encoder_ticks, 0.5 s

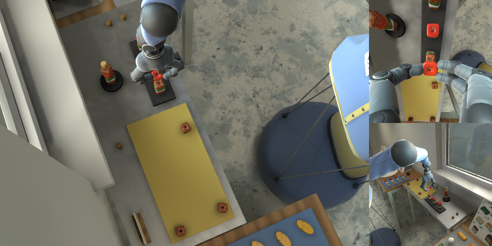R joints 118 35 -119 111 -71 16 -30, 723 -185 149, 0 0 -100, -97 -23 0, 27, tips 0 -26 159, 15 23 159, -15 23 160. Torso joints 623. Base. Camera 717 325 1342, -4 -28 -96, -99 15 0
3389,2449,689,3313,1244,2231,1703,27,0,-26,159,15,23,159,-15,23,160,623,0,0,2048

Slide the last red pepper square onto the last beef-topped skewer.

3350,2446,674,3311,1272,2188,1706,12,0,-24,158,15,21,159,-15,21,159,623,0,0,2048
